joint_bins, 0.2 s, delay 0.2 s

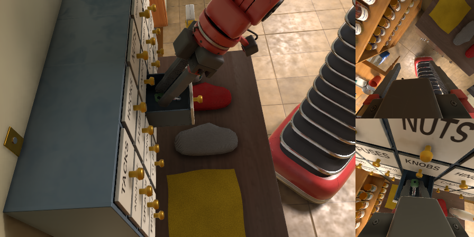R joints 12 32 -14 7 -27 -32 43, 837 -194 391, 51 -36 -78, -57 -82 0, 22. L joints 48 37 -29 5 22 -39 20, 655 170 343, 0 0 -100, 0 -100 0, 80. Torso joints 884. Camera 1035 86 834, -33 -42 -84, -69 72 -9

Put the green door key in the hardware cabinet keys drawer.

128 128 128 128 128 128 128 0 128 128 128 128 128 128 128 255 128
